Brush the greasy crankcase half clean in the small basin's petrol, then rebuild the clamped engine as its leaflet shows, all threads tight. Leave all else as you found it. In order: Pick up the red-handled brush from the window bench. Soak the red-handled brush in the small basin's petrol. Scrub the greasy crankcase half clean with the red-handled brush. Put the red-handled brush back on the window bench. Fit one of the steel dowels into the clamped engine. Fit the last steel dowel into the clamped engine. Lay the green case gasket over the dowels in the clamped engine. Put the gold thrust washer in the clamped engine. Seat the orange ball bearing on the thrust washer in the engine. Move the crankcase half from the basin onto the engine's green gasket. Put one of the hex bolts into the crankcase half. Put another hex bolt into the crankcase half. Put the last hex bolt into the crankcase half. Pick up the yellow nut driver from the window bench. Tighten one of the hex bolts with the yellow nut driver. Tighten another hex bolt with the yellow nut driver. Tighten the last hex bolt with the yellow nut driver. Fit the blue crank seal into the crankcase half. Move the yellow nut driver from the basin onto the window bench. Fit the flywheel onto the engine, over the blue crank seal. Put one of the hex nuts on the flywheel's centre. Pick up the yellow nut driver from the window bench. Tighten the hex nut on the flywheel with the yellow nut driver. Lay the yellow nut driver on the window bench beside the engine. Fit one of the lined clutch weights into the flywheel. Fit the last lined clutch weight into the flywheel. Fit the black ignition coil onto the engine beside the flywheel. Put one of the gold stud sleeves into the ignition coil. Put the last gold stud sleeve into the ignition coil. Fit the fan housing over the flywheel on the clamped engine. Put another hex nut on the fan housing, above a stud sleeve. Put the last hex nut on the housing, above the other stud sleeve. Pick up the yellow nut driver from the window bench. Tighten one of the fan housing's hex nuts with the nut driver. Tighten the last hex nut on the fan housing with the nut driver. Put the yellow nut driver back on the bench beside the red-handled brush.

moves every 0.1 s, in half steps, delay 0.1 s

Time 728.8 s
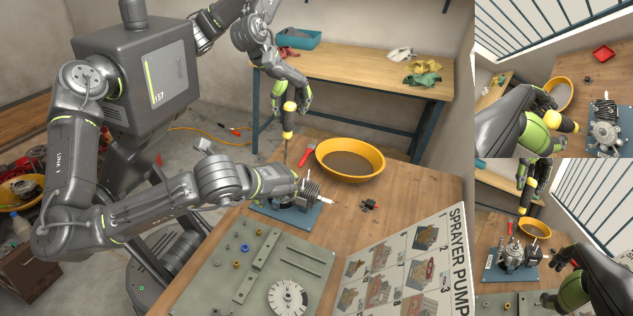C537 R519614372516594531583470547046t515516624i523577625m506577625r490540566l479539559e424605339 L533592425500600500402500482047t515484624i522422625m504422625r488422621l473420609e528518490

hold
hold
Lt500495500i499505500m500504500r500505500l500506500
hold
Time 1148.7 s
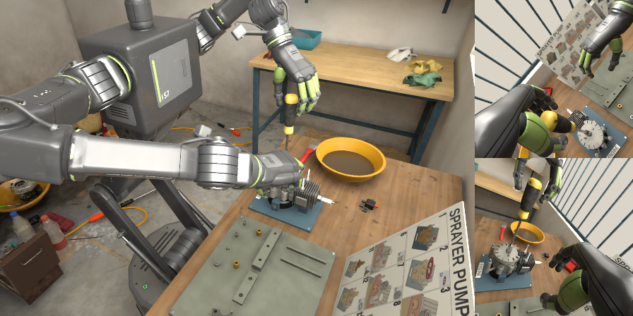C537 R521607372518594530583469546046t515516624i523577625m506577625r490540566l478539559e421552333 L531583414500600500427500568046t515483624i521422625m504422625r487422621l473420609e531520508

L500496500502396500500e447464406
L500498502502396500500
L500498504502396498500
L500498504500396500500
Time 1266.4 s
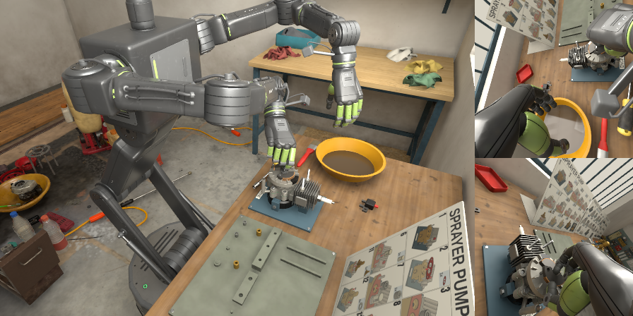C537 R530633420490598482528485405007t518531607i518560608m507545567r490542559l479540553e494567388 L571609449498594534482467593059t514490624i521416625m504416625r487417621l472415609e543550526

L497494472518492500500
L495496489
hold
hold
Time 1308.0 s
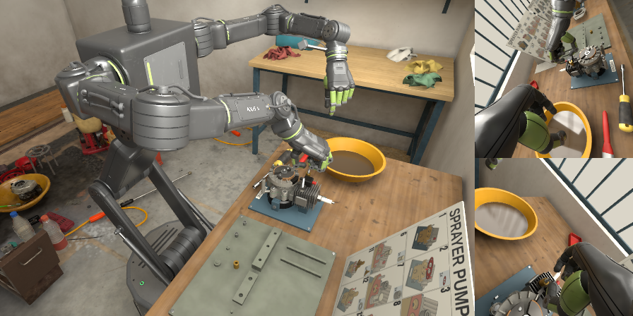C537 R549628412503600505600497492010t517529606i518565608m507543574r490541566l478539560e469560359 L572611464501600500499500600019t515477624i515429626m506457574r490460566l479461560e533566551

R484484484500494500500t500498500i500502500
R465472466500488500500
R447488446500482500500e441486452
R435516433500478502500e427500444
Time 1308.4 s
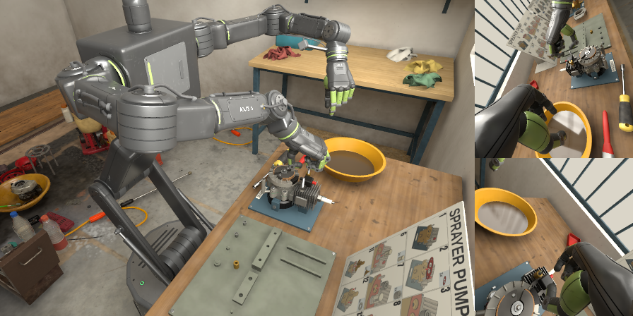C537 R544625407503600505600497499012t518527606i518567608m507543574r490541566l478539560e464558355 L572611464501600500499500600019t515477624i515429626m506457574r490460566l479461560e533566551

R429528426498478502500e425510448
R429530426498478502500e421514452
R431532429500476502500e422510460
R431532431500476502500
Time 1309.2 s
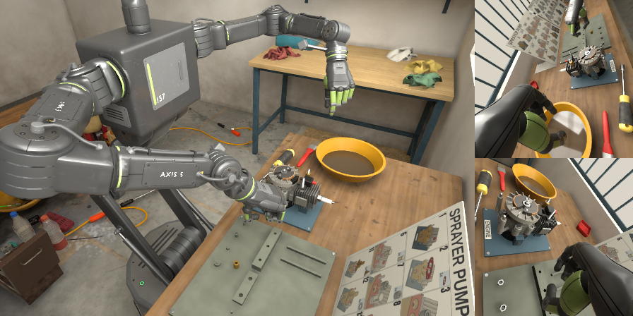C537 R514638374501600502595498532013t518527606i518567608m507543574r490541566l478539560e429562336 L572611464501600500499500600019t515477624i515429626m506457574r490460566l479461560e533567551

R433536433498476502500
R438540439498476500500
R458548459500482500500
R478550480498488500500
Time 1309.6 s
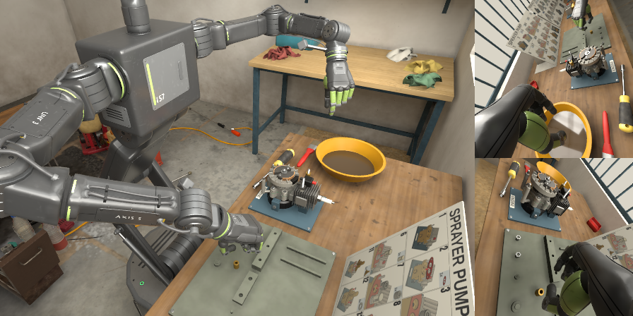C537 R501647360501600501588498547013t518527606i518567608m507543574r490541566l478539560e413569334 L572611463501600500499500600019t515477624i515429626m506457574r490460566l479461560e533567551

R492530495
R498508500
hold
hold
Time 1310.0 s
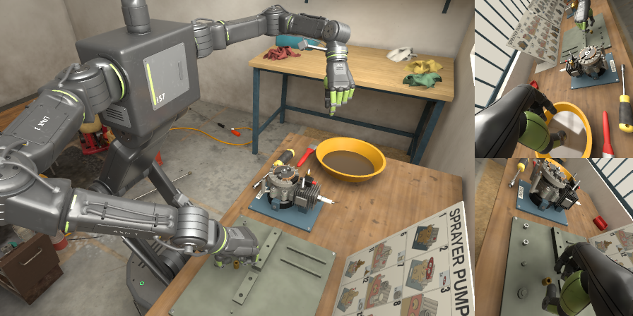C537 R500653358501600500586499550013t518527606i518567608m507543574r490541566l478539560e412572334 L572611463501600501499499600019t515477624i515429626m506457574r490460566l479461560e534567551

hold
hold
R500498502e508492499
R500498504
R500496504
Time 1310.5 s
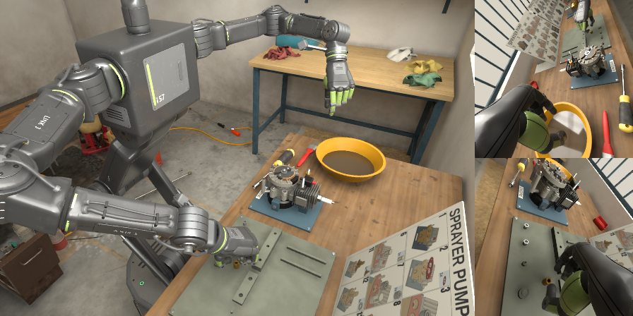C537 R500653358501600500586499550013t518527606i518567608m507543574r490541566l478539560e412572334 L572611463501600501499499600019t515477624i515429626m506457574r490460566l479461560e533567551

hold
hold
hold
R498512498
R498524496
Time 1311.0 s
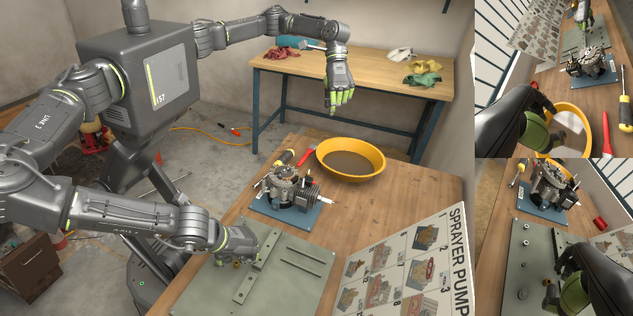C537 R500653358501600500586499550013t518527606i518567608m507543574r490541566l478539560e413571334 L572611463501600500499500600019t515477624i515429626m506457574r490460566l479461560e533567551

R500524498
R500518498
R498510500
hold
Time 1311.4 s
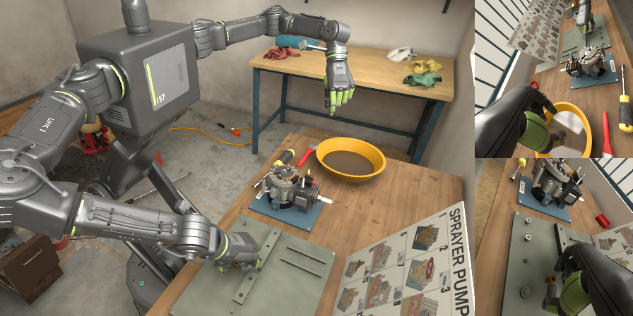C537 R500658358501600500586499550013t518527606i518567608m507543574r490541566l478539560e414574334 L572611463501600501499499600019t515477624i515429626m506457574r490460566l479461560e533567551

hold
Rt500505500i500495500
hold
Ri501495500
Rt500502500i501495500
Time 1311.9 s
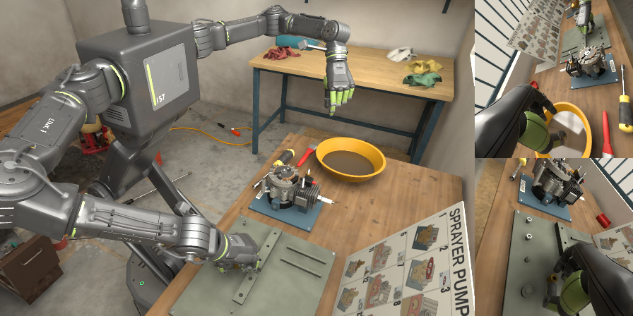C537 R500659358501600500586499550007t518531606i518563608m507543574r490541566l478539560e414574334 L572611463501600500499500600019t515477624i515429626m506457574r490460566l479461560e533567551

Ri501495500
Rt500502500i500495500
Rt500499499i500499499
Rt500502498i500498498m500500499r500500499l501500498
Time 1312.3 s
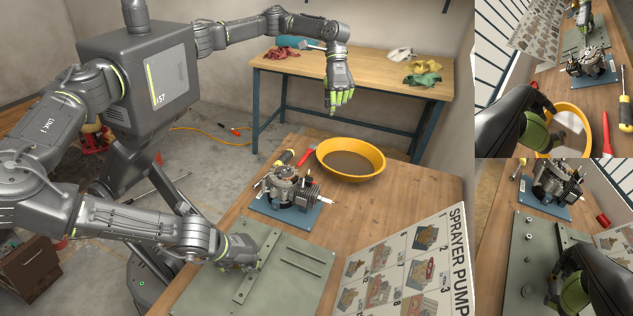C537 R500659358501600500586499550003t517532607i519558609m507543574r490541566l478539560e414574334 L572611463501600500499500600019t515477624i515429626m506457574r490460566l479461560e533567551

Rt501503498i501497497m500500497r500500497
Rl501501497
Rt501503499i501495499m500500497r500500497
Rt500503499m500500497r500500497l501500497
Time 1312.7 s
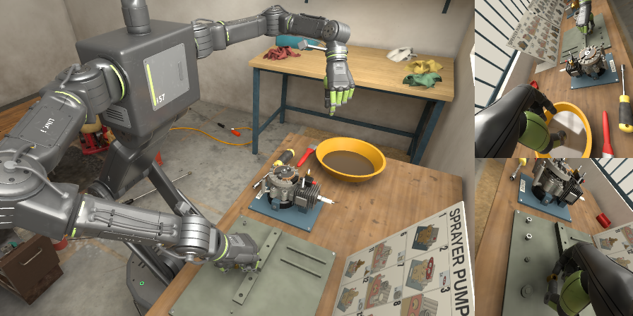C537 R500659357501600500586499550002t518534605i519558607m507543571r490541563l479539557e414574334 L572611463501600501499500600019t515477624i515429626m506457574r490460566l479461560e533567551

Rm500500497r500500497l500500498
Rt500504499m500500497r500500497l500500498
R498492500m500500497r500500497l500500498
R498482500
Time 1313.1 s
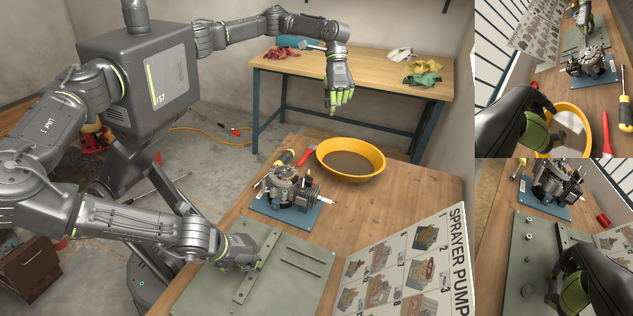C537 R500659358501600500586499550001t518534606i519557608m507543568r490541560l479540554e414574334 L572611463501600500499500600019t515477624i515429626m506457574r490460566l479461560e533567551

R498474502i500495497m500500497r500501498l500501498
R498472502
R498480502
Rm500501499r499501499l500501499
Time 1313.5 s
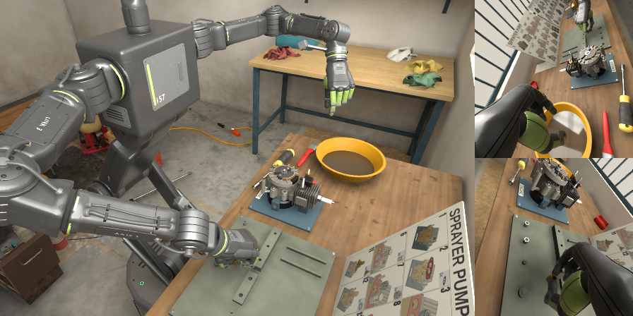C537 R500654358501600500586499550001t518534606i518557608m507543564r491541557l479540552e413572334 L572611463501600501499500600019t515477624i515429626m506457574r490460566l479461560e533567551

hold
hold
R500494500e504494500 L498494500e502490496
R498484500e502484500 L498484500e502480496
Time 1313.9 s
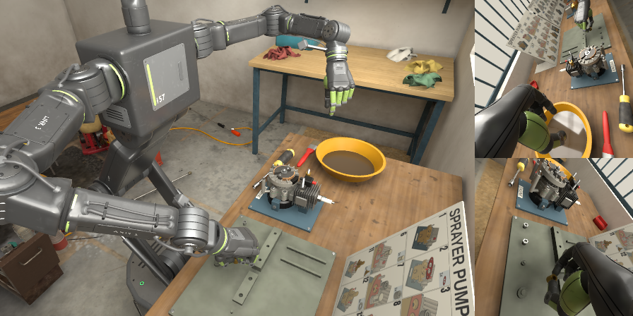C537 R500653358501600500586499550002t518534606i518557608m507544563r490542556l478541551e412572334 L572611463501600501499499600019t515477624i515429626m506457574r490460566l479461560e533567551

R498474500e502476500 L498474500e500472498
R498476502e502478500 L498476502e500478500
Re502490500 Le502488496
hold
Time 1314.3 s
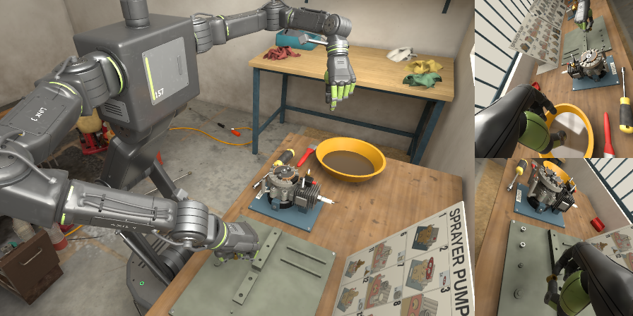C537 R500649357501600500586499550002t518534606i518557608m507544563r490542556l478541551e412568334 L572606463501600500499500600019t515477624i515429626m506457574r490460566l479461560e533562551

hold
hold
hold
hold
B503495504
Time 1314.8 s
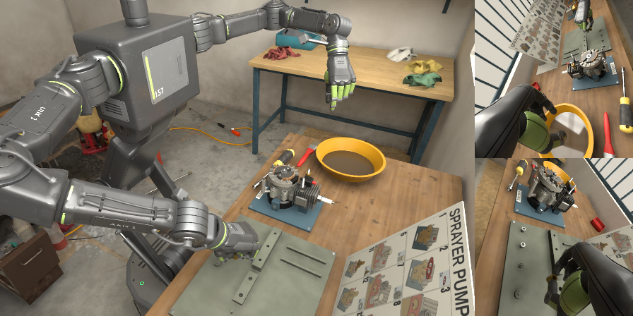C537 R500649358501600500586499550002t518534606i518557608m507544563r490542556l478541551e412567334 L572606463501600501499499600019t515477624i515429626m506457574r490460566l479461560e533561551

B507488509
B508487510
R499502492 B505493505
hold
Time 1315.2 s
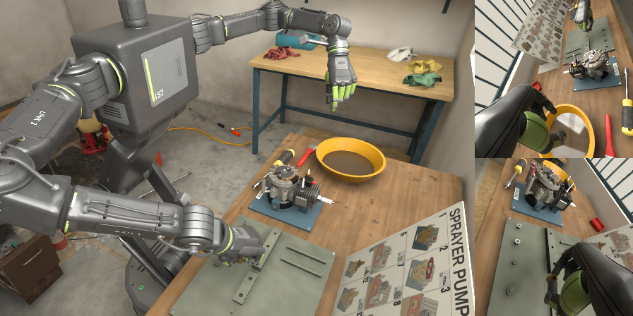C537 R503649354501600500585499552002t518534606i518557608m507544563r490542556l478541551e415567329 L572606461501600501497499600019t515477624i515429626m506457574r490460566l479461560e532561548

hold
hold
hold
hold
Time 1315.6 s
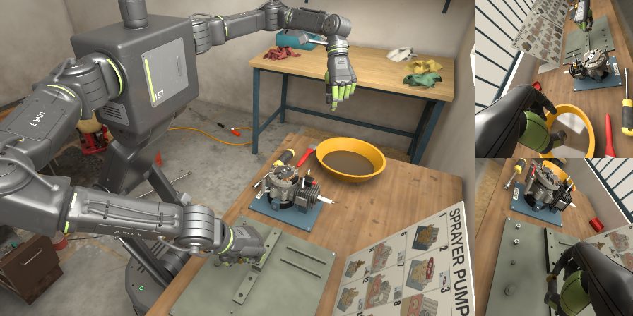C537 R502648355501600500585499552002t518534606i518557608m507544563r490542556l478541551e416567329 L572606462501600500497500600019t515477624i515429626m506457574r490460566l479461560e532561548

hold
hold
hold
hold
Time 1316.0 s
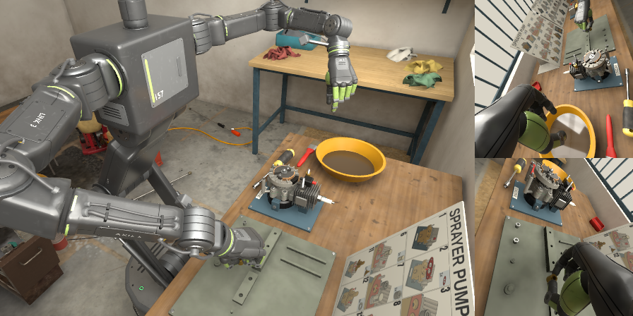C537 R503649354501600500585499552002t518534606i518557608m507544563r490542556l478541551e416567329 L572606461501600501497499600019t515477624i515429626m506457574r490460566l479461560e532561548

R514486520500512500500
R530476537500526500500
R539470546498532502500e538480502
R541468548498534502500
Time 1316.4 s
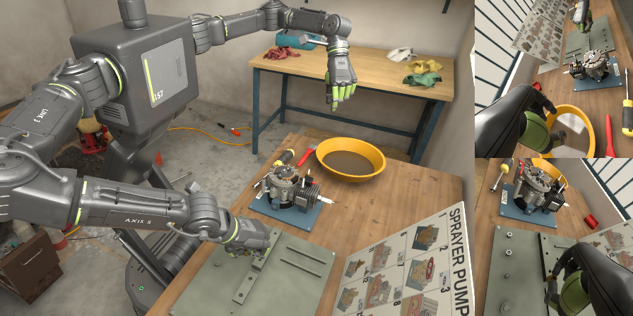C537 R507646359501600500591499542002t518534606i518557608m507544563r490542556l478541551e419565329 L572606462501600501497499600019t515477624i515429626m506457574r490460566l479461560e532561548

R543468551500536500500
R545466551500536498500
R543464553500536498500
R543464553500538498500
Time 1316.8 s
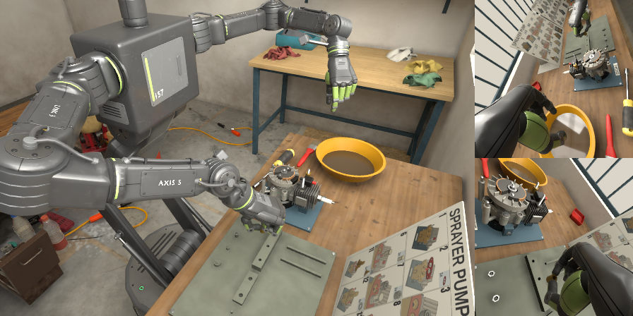C537 R517639371500600501599500517002t518534606i518557608m507544563r490542556l478541551e429563330 L572606462501600501497499600019t515477624i515429626m506457574r490460566l479461560e532561548

R543464551500538498500e568498521
R543466553500536500500e574490526 L498498500
R543464553500536500500e579490534
R543464551500536500500e580490540
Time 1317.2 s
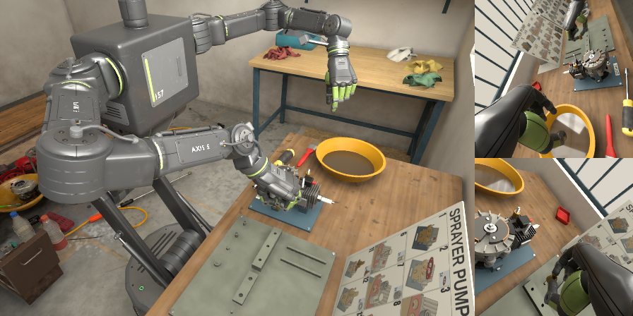C537 R526631383500600502599500489002t518534606i518557608m507544563r490542556l478541551e443563334 L572606462501600500497500600019t515477624i515429626m506457574r490460566l479461560e532561548

R541466550500534500500e576490544
R543464553500534498500e575486550
R541470552500536500500e576490558
R541472552500534498500e574492564
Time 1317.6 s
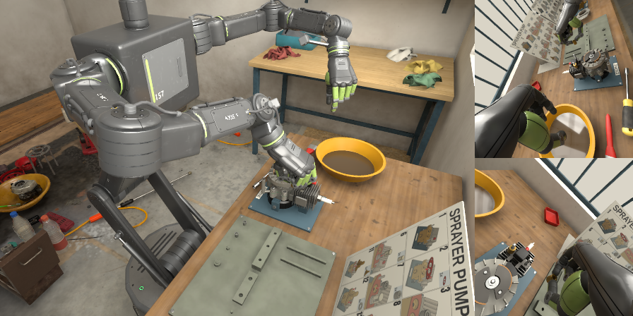C537 R536625395500600503593501463002t518534606i518557608m507544563r490542556l478541551e460560344 L572606462501600501497499600019t515477624i515429626m506457574r490460566l479461560e532562548

R532496541500528498500e559502556
R521518528500522500500
R509516513500512500500
hold
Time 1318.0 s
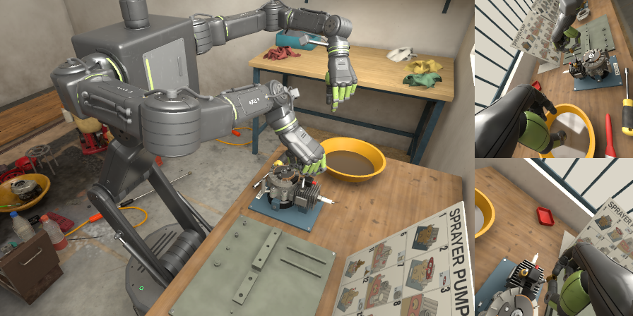C537 R543625404500600503584502445002t518534606i518557608m507544563r490542556l478541551e473561356 L572607462501600500497500600019t515477624i515429626m506457574r490460566l479461560e532562548

R498498498
hold
hold
R496506500502500500500
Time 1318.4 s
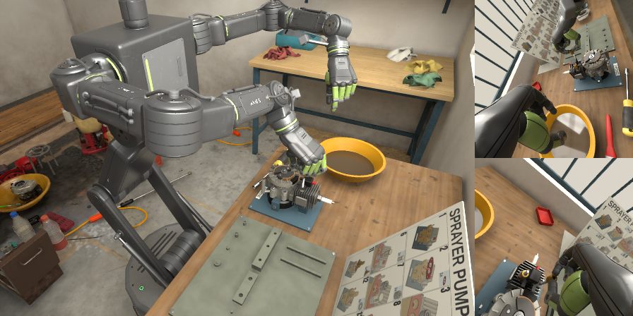C537 R543625403500600503583501445002t518534606i518557608m507544563r490542556l478541551e474561357 L572606462501600500497500600019t515477624i515429626m506457574r490460566l479461560e532561548

R494512497506500503500
R494508495
R496502498502500500500
hold
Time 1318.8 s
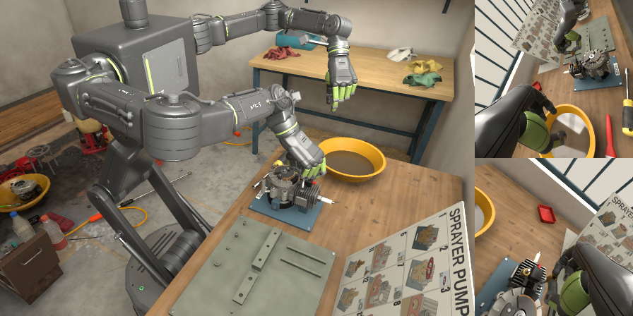C537 R543627403499600505583504445002t518534606i518557608m507544563r490542556l478541551e473562356 L572606462501600500497500600019t515477624i515429626m506457574r490460566l479461560e532561548

R498498500
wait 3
R496498498
hold
hold
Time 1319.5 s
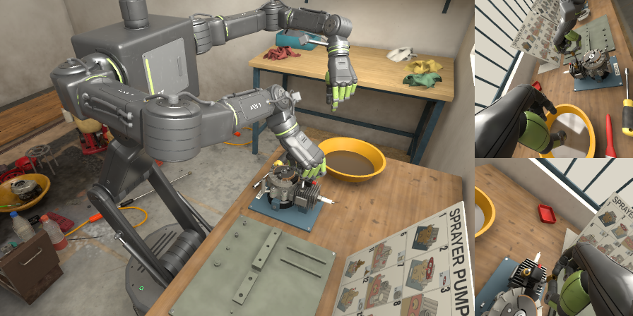C537 R543628403499600506583504445002t518534606i518557608m507544563r490542556l478541551e473563356 L572606462501600500497500600019t515477624i515429626m506457574r490460566l479461560e532561548

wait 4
R498500500
hold
R496500502
R496500500
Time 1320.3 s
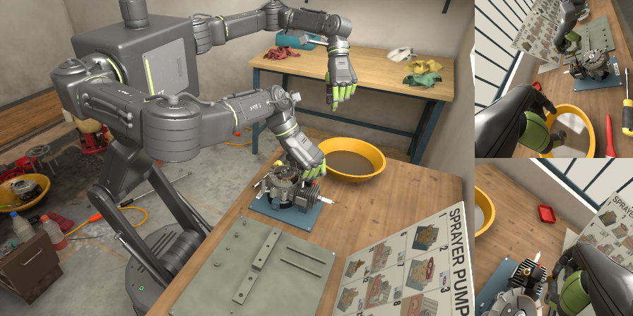C537 R543628403499600506583504445002t518534606i518557608m507544563r490542556l478541551e473563356 L572606462501600500497500600019t515477624i515429626m506457574r490460566l479461560e532561548

R496500500
R496500498
hold
R498500500
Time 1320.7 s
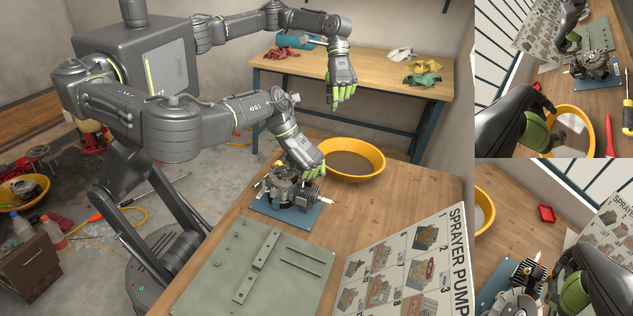C537 R543628403499600506583504445002t518534606i518557608m507544563r490542556l478541551e473563356 L572606462501600500497500600019t515477624i515429626m506457574r490460566l479461560e532561548

R498500500
hold
hold
R496510500
R498524500
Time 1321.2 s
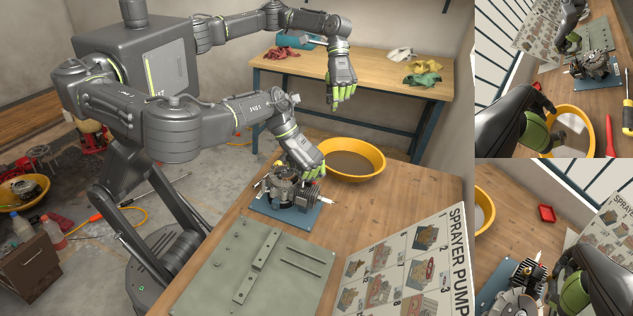C537 R543629403499600506583504445002t518534606i518557608m507544563r490542556l478541551e473563356 L572606462501600500497500600019t515477624i515429626m506457574r490460566l479461560e532561548

R498526500
R496520500
R496510500
hold
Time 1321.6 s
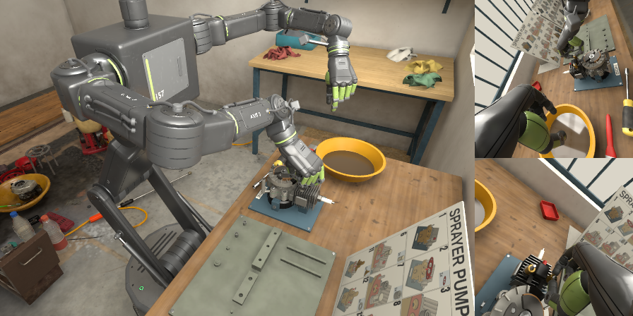C537 R543634403499600506583504445002t518534606i518557608m507544563r490542556l478541551e473567356 L572606462501600500497500600019t515477624i515429626m506457574r490460566l479461560e532561548

hold
Rt500503498i501496498r500501499
Rt500501499i500499499r500501500
Rt500499500i500501500r500499500
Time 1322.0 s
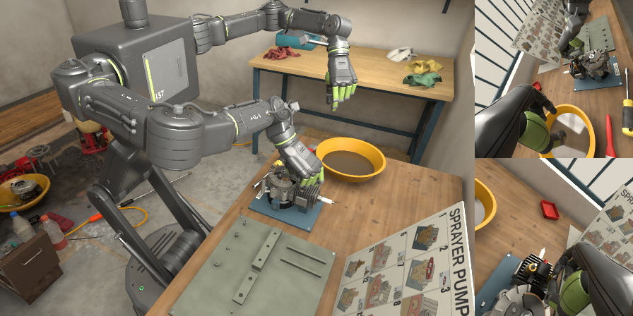C537 R543635403499600506583504445002t518534606i518557608m507544563r490542556l478541551e473567356 L572606462501600500497500600019t515477624i515429626m506457574r490460566l479461560e532561548

Rt500496501i500503500r500499500
Rt500494501i499505500
Rt500494500i499507499m500499505r500500503l500500503
Rt500499499i499504499m500499507r500499504l500499503
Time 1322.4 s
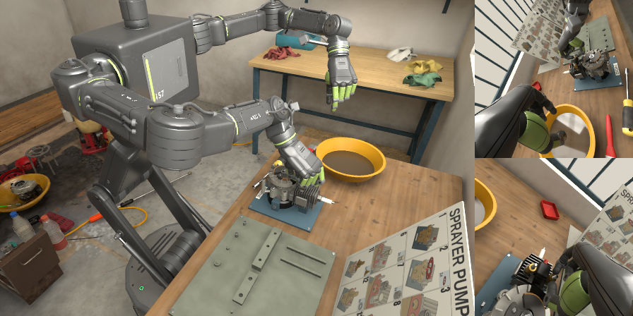C537 R543635403499600506583504445008t518530607i518561608m507544563r490542556l478541551e473567356 L572606462501600500497500600019t515477624i515429626m506457574r490460566l479461560e532561548

Rm500499507r500499507l501498506
Rt500502500m500500506
Rr500500504l500500503
Rr500500502l500500502
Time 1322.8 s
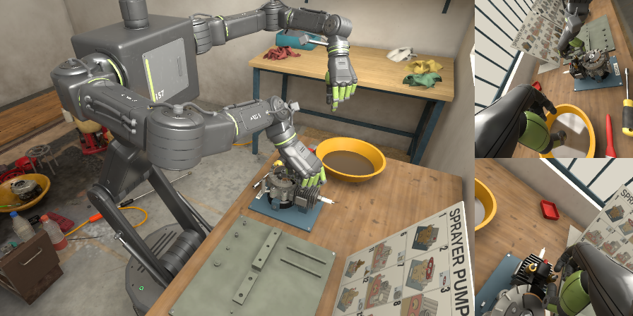C537 R543635403499600506583504445010t518529606i518565607m507543572r490540563l479539557e473567356 L572606462501600500497500600019t515477624i515429626m506457574r490460566l479461560e532561548

Rr500500502
hold
R498496500l500500501
R498486500
R498472500
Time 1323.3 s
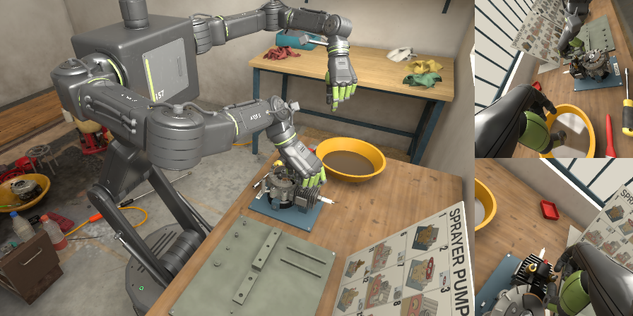C537 R543634403499600506583504445010t518529607i518565607m507543574r490541566l478539559e473567356 L572606462501600500497500600019t515477624i515429626m506457574r490460566l479461560e532561548

R496468498e498478498 Le502500496
R496472498
R496482500
hold
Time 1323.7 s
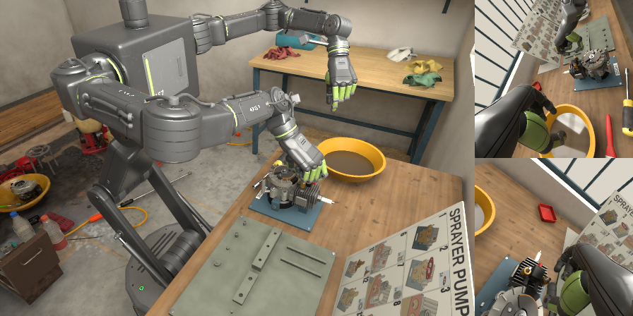C537 R543628403499600506583504445010t518529607i518565607m507543574r490541566l478539560e473563356 L572606462501600500497500600019t515477624i515429626m506457574r490460566l479461560e532561548

hold
hold
R498492500
R498488500
R498490498
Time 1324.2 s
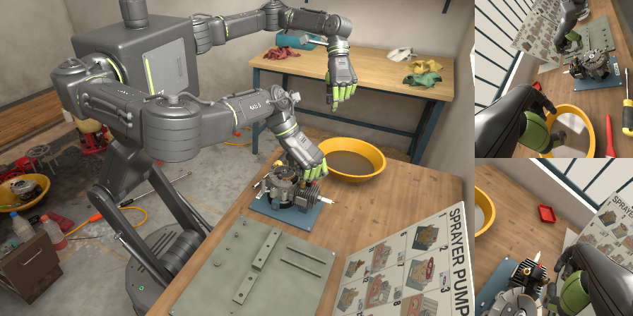C537 R543627403499600506583504445010t518529607i518565607m507543574r490541566l478539560e473563356 L572606462501600500497500600019t515477624i515429626m506457574r490460566l479461560e532561548

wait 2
R496498500
Ri500500501
Rt500497504i500503505m499500505
Rt500487513i500516515m499502521
Rt501475517i502531516m498524542
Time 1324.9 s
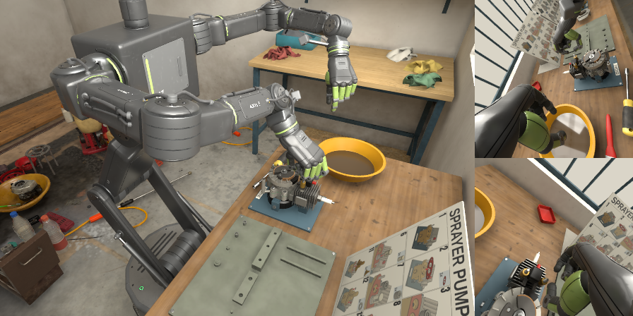C537 R543627403499600506583504445011t518529608i517566610m506543575r490541566l478539560e473562355 L572606462501600500497500600019t515477624i515429626m506457574r490460566l479461560e532561548

Rt499467511i503531509m500555543
Rt499473503i506521501m501553526
Rt497485499m502537507
Rt498494499i503503499m501516500
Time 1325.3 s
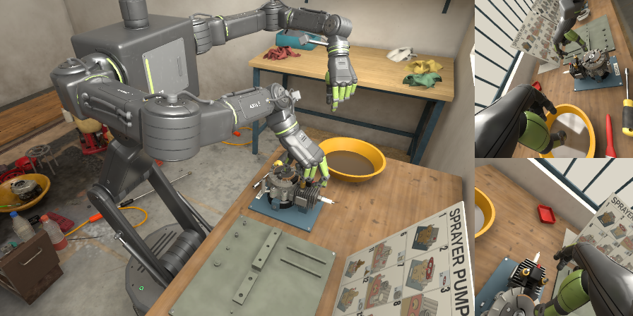C537 R543627403499600506583504445087t517494624i521602625m505591625r490541566l478539560e473562355 L572606462501600500497500600019t515477624i515429626m506457574r490460566l479461560e532561548

Ri501501500
Rt500499500
R494498495
R481502472
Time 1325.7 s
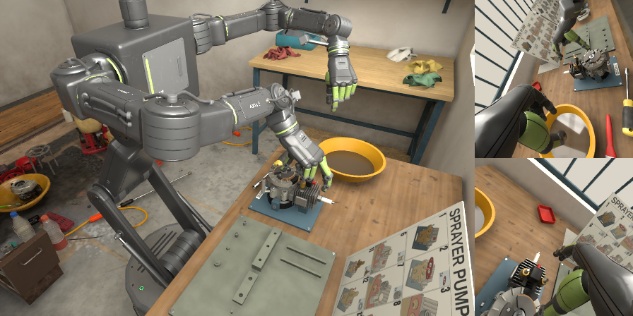C537 R543627403499600506583504445096t515488623i524606624m506606625r490541566l478539560e473562355 L572606462501600500497500600019t515477624i515429626m506457574r490460566l479461560e532561548

R466508444
R454512423500498500500e439500444
R447512412e428498440
R445512408500498500500e421502444
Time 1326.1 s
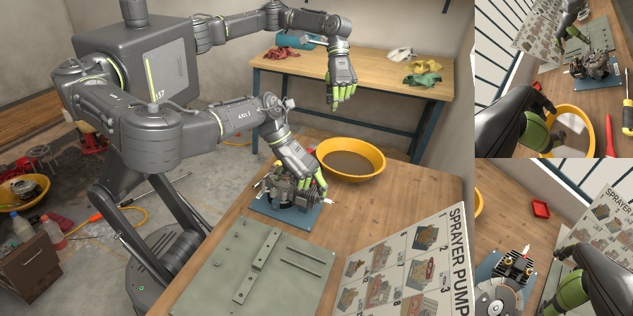C537 R537629392499600505584504445096t515488623i524606624m506606625r490541566l478539560e464563347 L572606462501600500497500600019t515477624i515429626m506457574r490460566l479461560e532561548

R445514408500498500500e417506449
R445514408500498500500e412504455
R443514408500498500500
R443512408500498500500
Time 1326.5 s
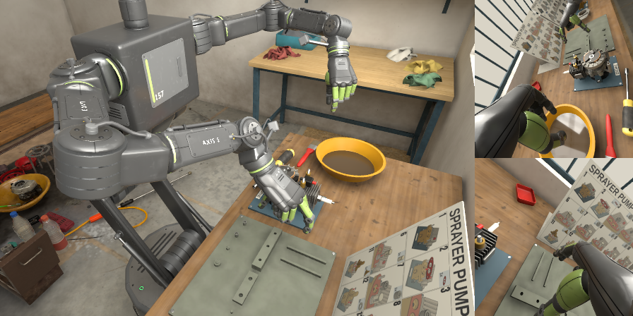C537 R525632371499600505585503447096t515488623i524606624m506606625r490541566l478539560e445563335 L572607462501600501497499600019t515477624i515429626m506457574r490460566l479461560e532562548

R445514408500498500500
R445516408500498500500e417500483
R445516408498498500500
R447512410498498500500
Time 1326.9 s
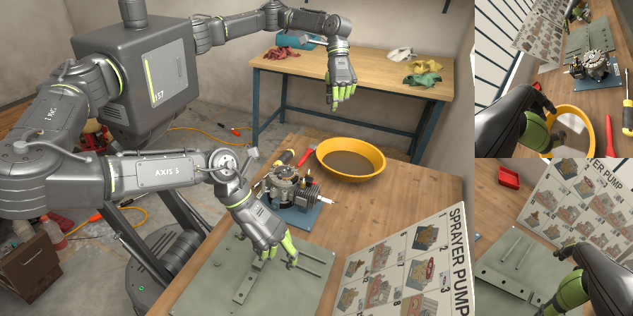C537 R513635351500600505585503448096t515488623i524606624m506606625r490541566l478539560e425564329 L572606462501600500497500600019t515477624i515429626m506457574r490460566l479461560e532562548

R445514410500498500500
R445514410500498500500
R445514410500498500500
R445514410500498500500
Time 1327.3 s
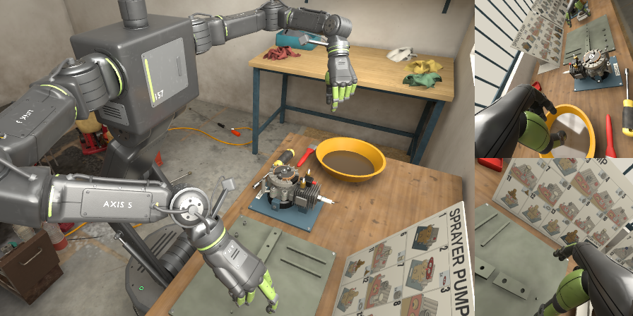C537 R502639330500600504586502450096t515488623i524606624m506606625r490541566l478539560e408566329 L572606462501600500497500600019t515477624i515429626m506457574r490460566l479461560e532561548

R447514410500496500500
R447514410e467498505
R447514410498498500500e474498503
R447518412498498500500e484502502
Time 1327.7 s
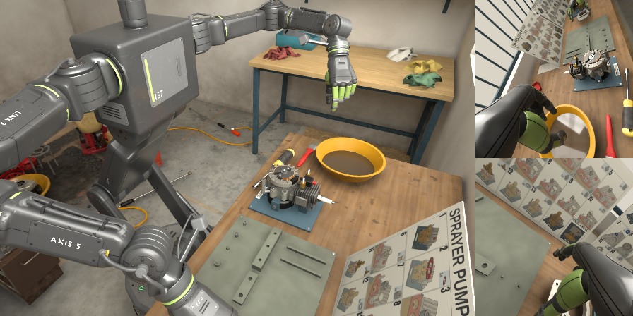C537 R490642309500600504587502451096t515488623i524606624m506606625r490541566l478539560e398567330 L572606461501600501497500600019t515477624i515429626m506457574r490460566l479461560e532561548

R450524418500498500500
R466536444500498498500
R483546474
R493530493498498500500
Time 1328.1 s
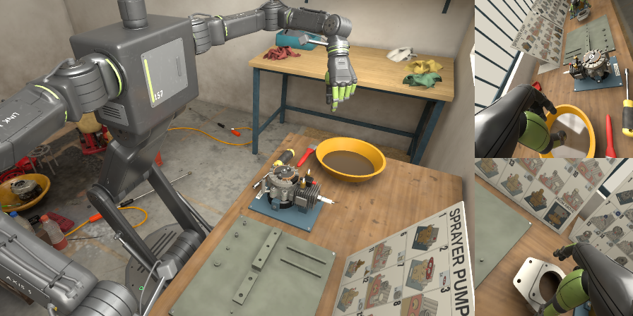C537 R481648292501600503588501452096t515488623i524606624m506606625r490541566l478539560e396568331 L572606461501600501497499600019t515477624i515429626m506457574r490460566l479461560e532561548

hold
hold
R500496502
hold
